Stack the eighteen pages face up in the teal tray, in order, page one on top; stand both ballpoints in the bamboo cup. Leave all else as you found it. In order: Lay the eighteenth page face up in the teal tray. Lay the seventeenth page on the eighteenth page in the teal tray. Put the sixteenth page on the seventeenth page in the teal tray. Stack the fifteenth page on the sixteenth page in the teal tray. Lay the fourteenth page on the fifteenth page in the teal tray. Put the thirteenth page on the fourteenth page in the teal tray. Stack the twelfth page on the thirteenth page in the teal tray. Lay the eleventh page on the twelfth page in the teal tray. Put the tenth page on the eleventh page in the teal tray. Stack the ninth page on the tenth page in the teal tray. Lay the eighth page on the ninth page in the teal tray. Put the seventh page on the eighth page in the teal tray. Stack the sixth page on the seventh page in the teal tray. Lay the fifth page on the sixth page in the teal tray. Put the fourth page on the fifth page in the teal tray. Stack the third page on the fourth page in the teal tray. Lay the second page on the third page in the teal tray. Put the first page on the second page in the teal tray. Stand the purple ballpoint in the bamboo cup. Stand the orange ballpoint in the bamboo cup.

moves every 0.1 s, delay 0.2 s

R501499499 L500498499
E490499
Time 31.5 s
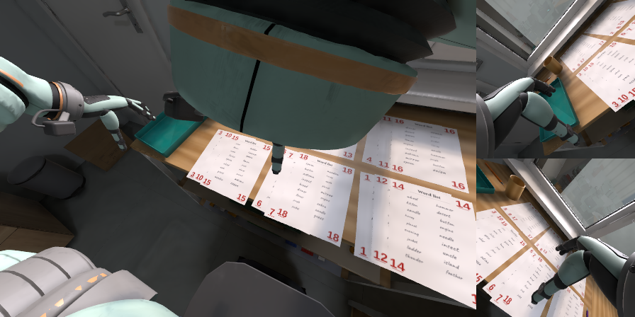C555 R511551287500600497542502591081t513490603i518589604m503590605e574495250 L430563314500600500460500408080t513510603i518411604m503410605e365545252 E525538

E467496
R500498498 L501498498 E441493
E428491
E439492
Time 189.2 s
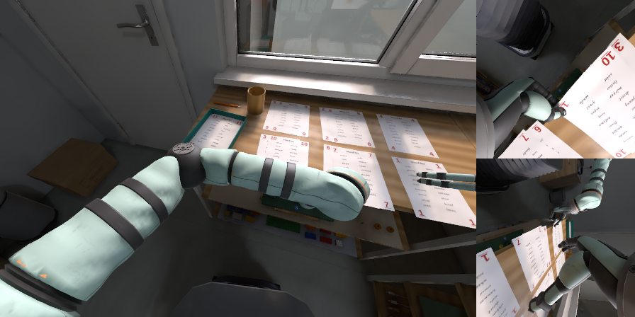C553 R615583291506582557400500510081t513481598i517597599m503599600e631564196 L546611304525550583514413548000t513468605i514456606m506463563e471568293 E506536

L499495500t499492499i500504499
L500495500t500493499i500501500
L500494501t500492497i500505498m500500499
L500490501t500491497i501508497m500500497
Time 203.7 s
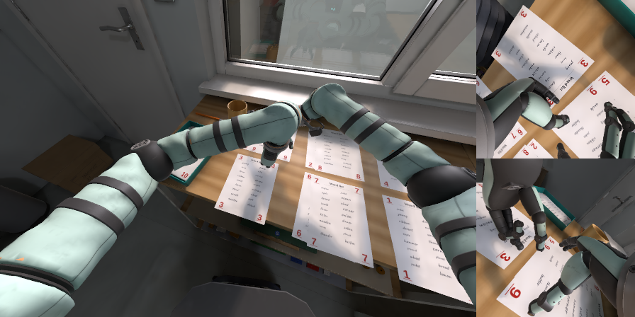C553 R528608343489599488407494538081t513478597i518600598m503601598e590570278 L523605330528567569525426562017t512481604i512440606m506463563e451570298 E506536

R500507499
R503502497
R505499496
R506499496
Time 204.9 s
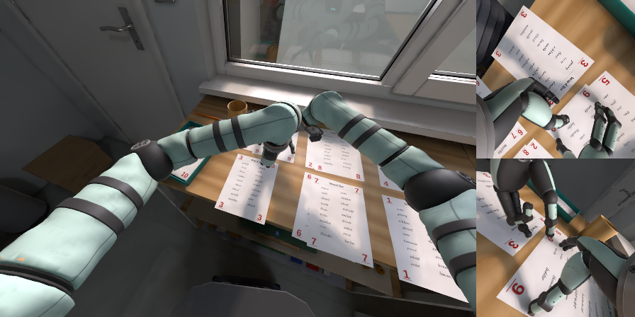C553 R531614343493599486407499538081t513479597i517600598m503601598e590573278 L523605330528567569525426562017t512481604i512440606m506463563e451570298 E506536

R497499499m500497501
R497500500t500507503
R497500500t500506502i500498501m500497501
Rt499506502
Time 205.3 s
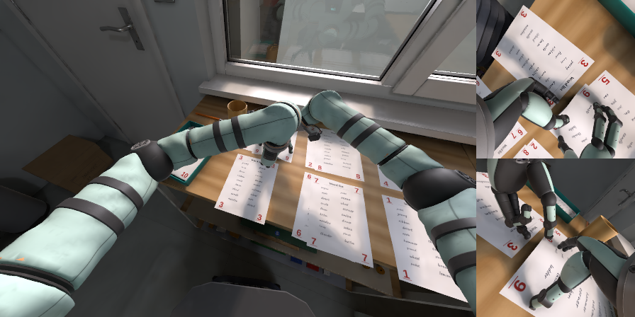C553 R530613343493599486407499538081t513484600i517594601m503599599e590572278 L523605330528567569525426562017t512481604i512440606m506463563e451570298 E506536

Rt499506502i500498501
Ri500498501m500498502
Rt499506502i500498501m500497502
Rt499505502 L499498500
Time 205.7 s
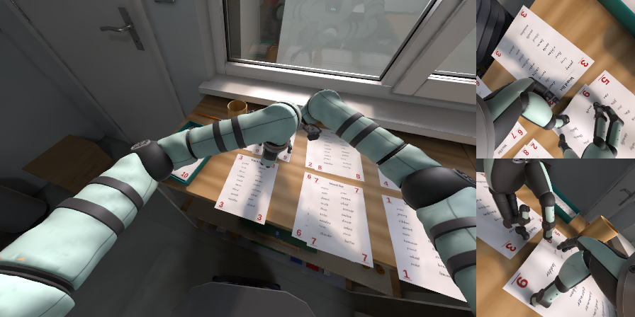C553 R530613343493599485407499538081t514486601i517592602m504597599e589572279 L523605330528567569525426562017t512481604i512440606m506463563e451570298 E506536

Rt499504501m500497502 L502501507
Rt499503501 L505505515
Rt499502500 L506504517501499500500
Rt499501500i500501500 L505501514t500498500i500503500
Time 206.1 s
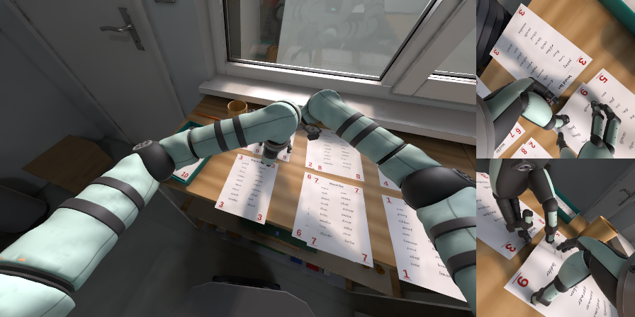C553 R530613343493599486407499538081t513488602i517590602m503597601e589572279 L524606332528567569525426562017t512481604i512440606m506463563e452571298 E506536

Rt499500500 L503499511t500495500i500506500
L502500508i500506500
Rm500498501 L501500504t500495500i500507500
Lt500496500i501507500
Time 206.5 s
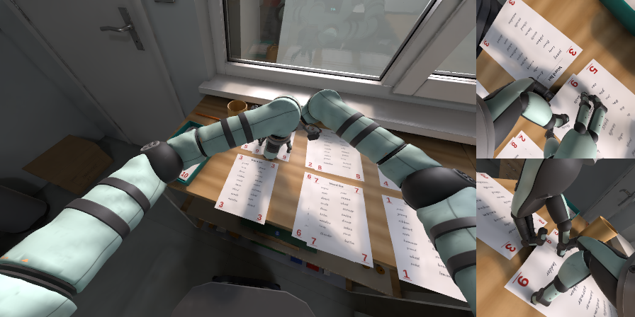C553 R530613343493599486407499538081t513488601i517591602m504596601e589572279 L526607338527567569525426562013t512479604i512444606m506463563e456570297 E506536

R500494498t499499500i500501500m500499501 L499499498t500496500i501507500
R501484498t499496498i500504498m500501500 Lt500496500i501507500
R506470496t500493497i500506497m500503499 L498499498502500499500t500496500i501507499
R512461493 L498498497503500498500t500496500i501507499
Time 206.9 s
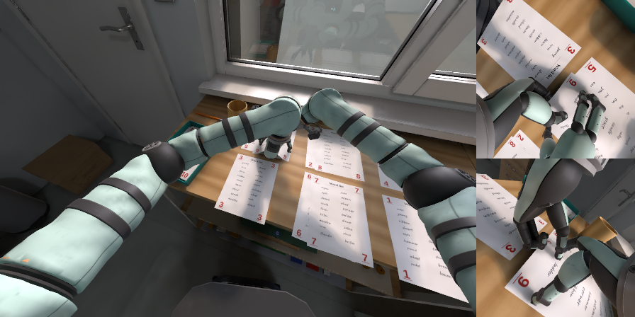C553 R530611343493599485407499538081t513487602i517592602m504595602e589572278 L527608339527567569525426562004t513474604i513451606m506463563e457570296 E506536

R516460488503500499500 L498497496504500498500t500496500i501506499
R519466484505500498500 L499497496504500498500t500496500i501504499
R523475479508500496500 L499498497504499497500t500495500i501504499
R525482474511500495500 L498498498504498496500t500494500
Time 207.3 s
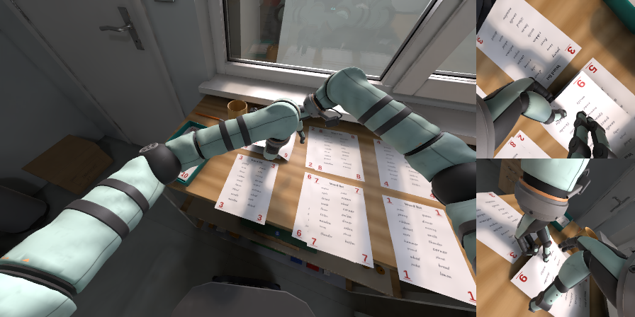C553 R536596339494599489407499538081t513481599i517598599m504598601e596565277 L526608338529563573523422558000t513470605i514458605m506463563e455572296 E506536

R527485470513499495500 L498496498504498495500t500493500
R528488467514499494500 L498496497504498494500i500502499
R527489467514500494500 L498494498503497493500t500492498i500507498m500500499
R527489468514500494500e530486459 L498491499501496492500t501492497i501508497m500500497
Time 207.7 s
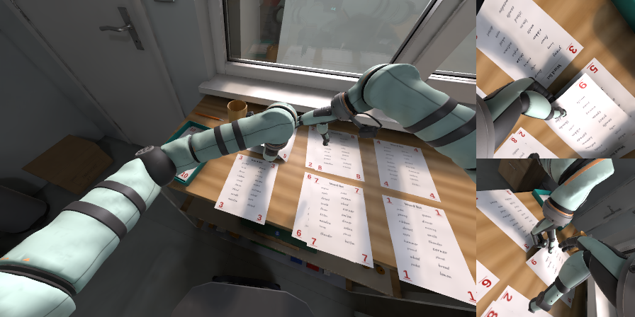C553 R548588329502600507407499537081t513481599i517598599m504598601e611560265 L526607337531556577516417554000t513468606i515456606m506463563e451574296 E506536

R526490470513500494500 L499491499500495492500
R524491473512500495500 L499491499501495492500m500500497e496507497
R517493481508500496500 L499493499501497494500m500500497
R508496489504500497500
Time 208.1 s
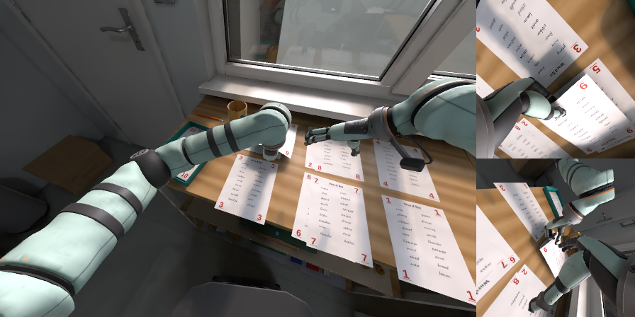C553 R560584316511595528407499538081t513481599i517598599m504598601e625554247 L526604338532551580503415553000t513468605i514456606m506463560e448576296 E506536

R503498495502499499500 L498499500
hold
hold
R499498499
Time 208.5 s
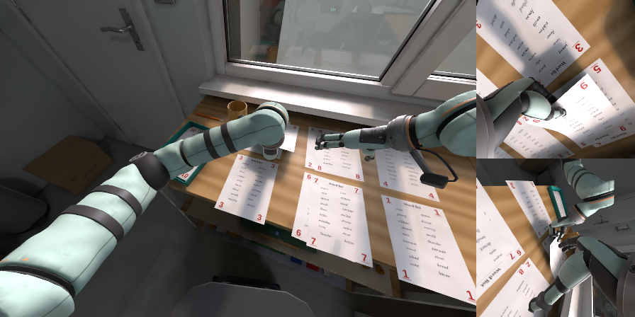C553 R564583312513593535407499537081t513481599i517598599m504598601e629550237 L526603338532549581498415553000t513468605i514456606m506463558e447578296 E506536

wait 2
L500480500
L500461501499500500500
L500453501
L500452502
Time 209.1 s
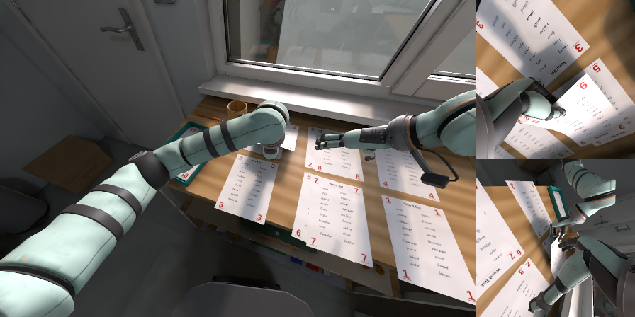C553 R564583312513593534407499537081t513481599i517598599m504598601e629550237 L526600338532549581499415553000t513468605i514456606m506463557e447575296 E506536

L500451502
L500448501
L499448501
L497450501
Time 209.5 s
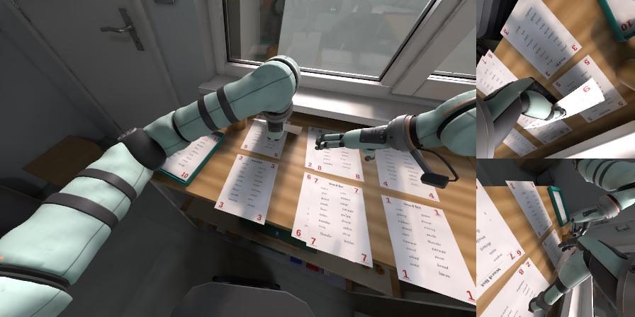C553 R564583312513593534407499537081t513481599i517598599m504598601e629550237 L526579339532550580499415553000t513468605i514456606m506463557e449561300 E506536

L489457502501501501500e500475501
L479466503501502502500
L466479503501504503500
L455488503502505504500
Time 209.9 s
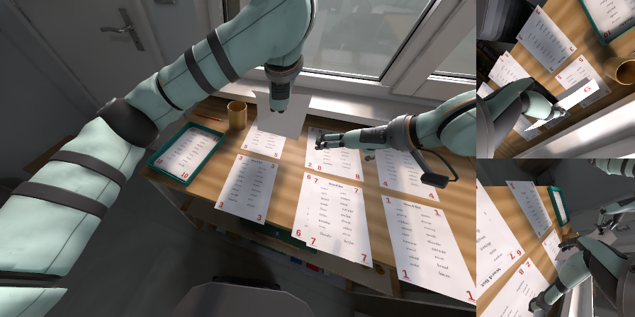C553 R564583312513593535407499537081t513481599i517598599m504598601e629550238 L524558340532550580500415553000t513468605i514456606m506463557e450547302 E506536

L449493504502505504500
L447496504502506505500
L447497504502506505500
L447497504502506505500e461507492
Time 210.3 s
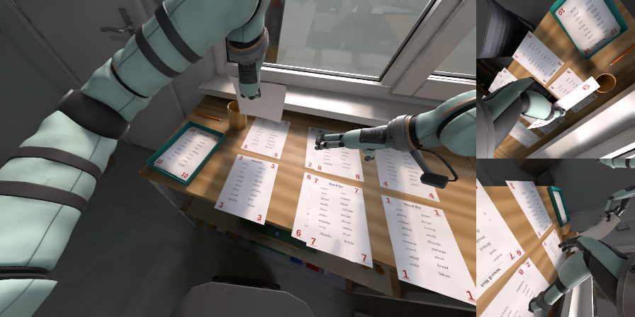C553 R564583312513593534407499537081t513481599i517598599m504598601e629550237 L507552342535550579508414551000t513468605i514456606m506463557e435543302 E506536

L447497504502505505500e463508490
L447497504502505505500e464507488
L450497503502505505500
L455497503502504504500
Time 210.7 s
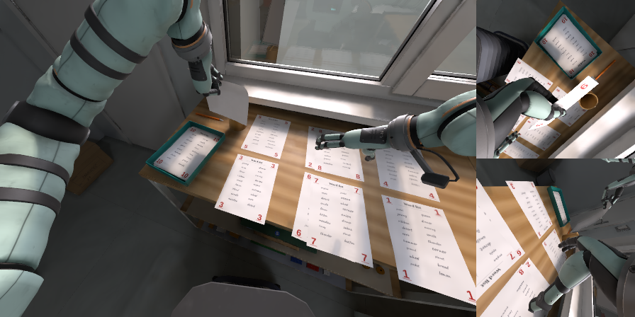C553 R564583312513593534407499537081t513481599i517598599m504598601e630550237 L484551344539550578518413546000t513468605i514456606m506463557e417545298 E506536

L461497502501503503500
L467498502
L474502501499499500500
L481508499499498498500
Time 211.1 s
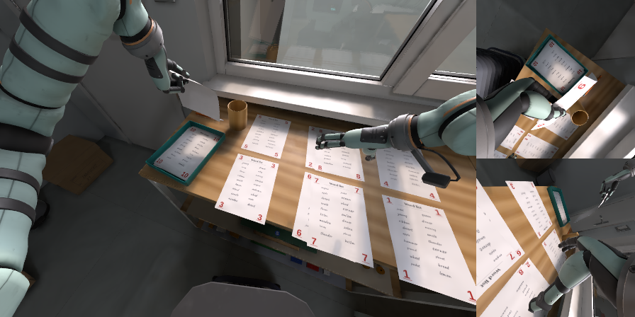C553 R564583312513593535407499537081t513481599i517598599m504598601e630550237 L464550345541550576526413543000t513468605i514456606m506463557e403546292 E506536

L486517496498497496500
L490525493497496494500e491526492
L491529490496495493500e490530489
L491532486496495493500
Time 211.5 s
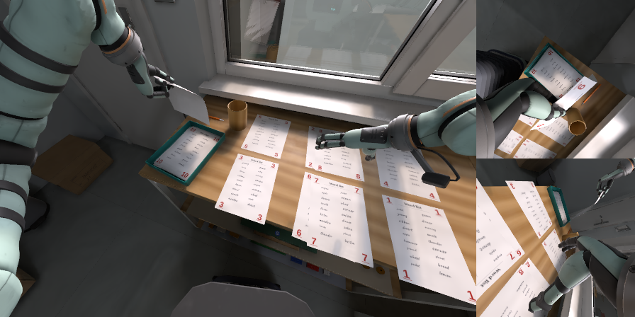C553 R564583312513593534407499537081t513481599i517598599m504598601e630550237 L455554345541550576523414545000t513468605i514456606m506463557e396551287 E506536

L489533481496495493500
L487535477496496494500
L487537477497498497500
L488539478497499499500e490531475
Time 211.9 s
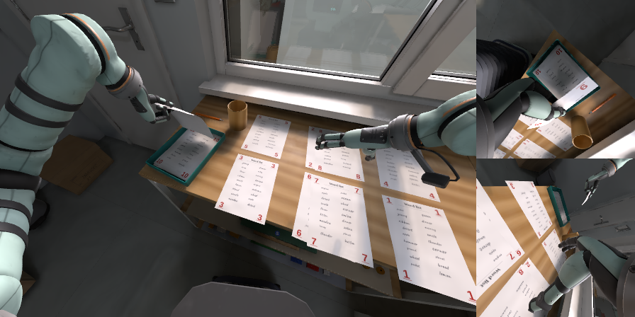C553 R564583312513593534407499537081t513481599i517598599m504598601e630550237 L451569340541550576509414551000t513468605i514456606m506463557e389563280 E506536

L489539482e494533476
L491538485498500501500e497531478
L493535488
L495529490
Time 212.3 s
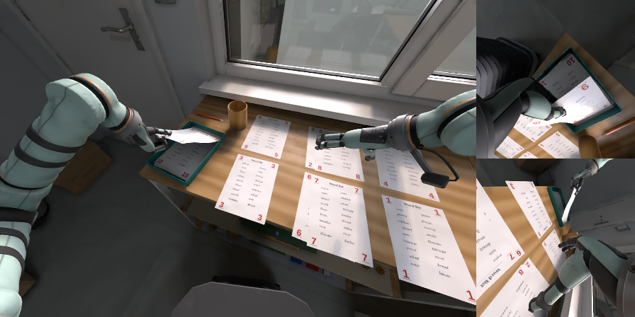C553 R564583312513593535407499537081t513481599i517598599m504598601e630550238 L446586331541551575505416554000t513468605i514456606m506463557e384577268 E506536

L497520493
L498510496
L499503498
hold
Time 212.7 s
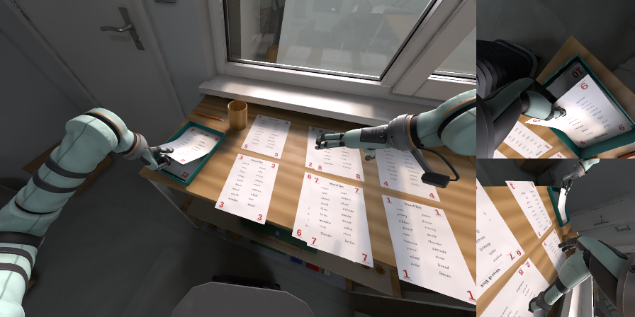C553 R564583312513593534407499537081t513481599i517598599m503598601e630550238 L443599326541553575506417555000t513468605i514456606m506463557e383586260 E506536

hold
L500497500
L500496501t500495498i500505498m500500501
L501495502t500502499i499497500m500500503
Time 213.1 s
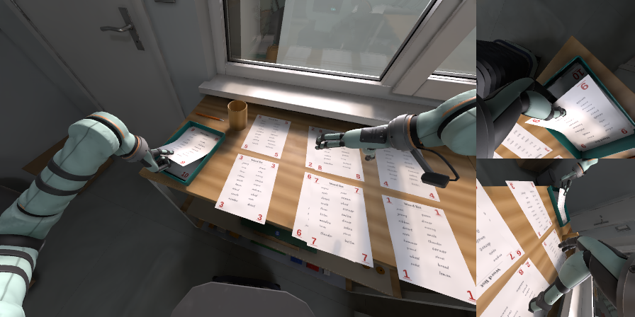C553 R564583312513593534407499537081t513481599i517598599m504598601e630550238 L443601326540553575506417555000t513468605i514456606m506463557e383587259 E506536

L500495500499500500500t500508499i498490500m499500504
L496496492t501509500i499488500m499500504
L492496485t500508500
L489495481t500504500i500495500m500500501
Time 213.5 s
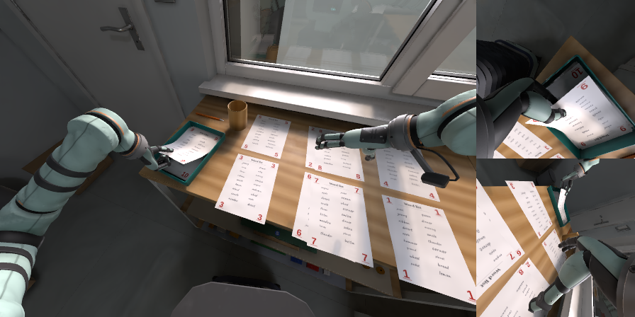C553 R564583312513593534407499537081t513481599i517598599m504598601e630550237 L443599326540554574506417556001t513471605i513451606m505463561e383586260 E506536

L490494481e491497486
L494487488e493492495
L497478495e494483505
L499471498e494476510
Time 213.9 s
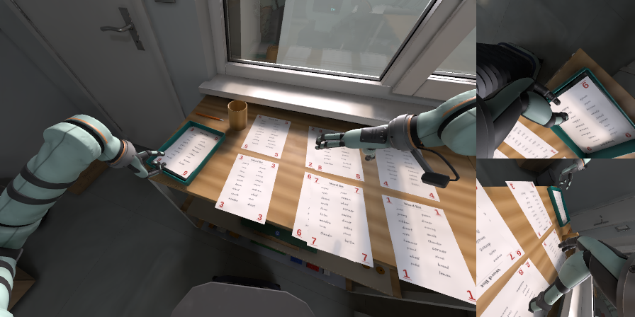C553 R564583312513593535407499537081t513481599i517598599m504598601e630550238 L439597319540553574506417556010t513477605i513445605m505463562e379584254 E506536

L500468498e495473510
L500468499e496473510
L500470499e497476509
L500479499e499484507
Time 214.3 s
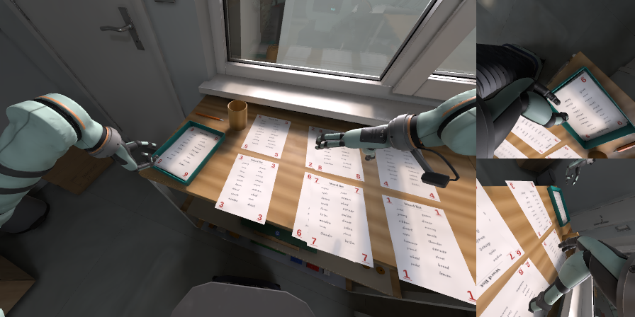C553 R564583313513593535407499537081t513481599i517598599m504598601e630550238 L438585318540554574506417556010t513477605i513445605m505463562e375574256 E506536

L500488500e500492504
L499494500e501498503
hold
hold
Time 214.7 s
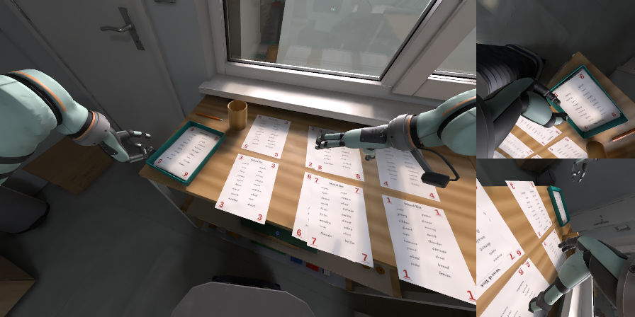C553 R564583312513593534407499537081t513481599i517598599m504598601e630550238 L438577319540554574506418556010t513477605i513445605m505463562e374566259 E506536

hold
B500499499
B501492489
B502481472
B503470457
